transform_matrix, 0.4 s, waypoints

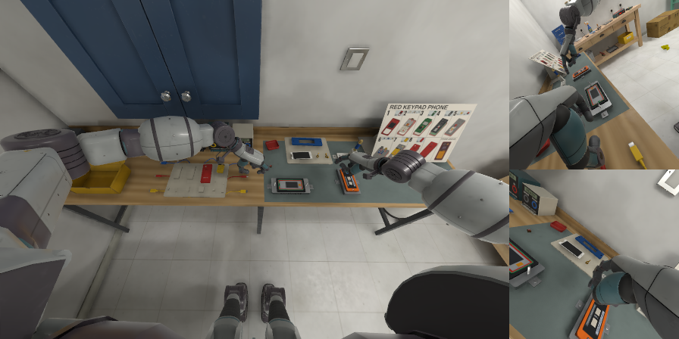R 544 -413 95, -1 0 -100, 98 18 -1, 0, tips 44 96 117, 40 136 150, 7 50 80. L 544 24 88, -5 -1 -100, -3 100 0, 19, tips 24 -31 133, 25 -86 136, 9 -54 93. Base. Head 2 56. Camera 111 2 758, 56 2 -83, 3 -100 0
right matrix: -0.182 0.983 -0.008 0.544 0.983 0.182 0.004 -0.413 0.005 -0.007 -1.000 0.095; gripper: 0.000; thumb: 0.044 0.096 0.117; index: 0.040 0.136 0.150; middle: 0.007 0.050 0.080
left matrix: -0.998 -0.030 -0.047 0.544 -0.029 1.000 -0.005 0.024 0.048 -0.004 -0.999 0.088; gripper: 0.019; thumb: 0.024 -0.031 0.133; index: 0.025 -0.086 0.136; middle: 0.009 -0.054 0.093
base: 0.000 0.000 0.000
head: 0.034 0.977

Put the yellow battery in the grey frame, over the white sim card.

right matrix: -0.182 0.983 -0.008 0.544 0.983 0.182 0.003 -0.413 0.005 -0.007 -1.000 0.095; index: 0.040 0.135 0.150
left matrix: -0.998 -0.030 -0.049 0.596 -0.030 1.000 -0.004 0.178 0.049 -0.002 -0.999 0.060; thumb: 0.024 -0.030 0.133; middle: 0.009 -0.054 0.092
head: 0.032 0.977
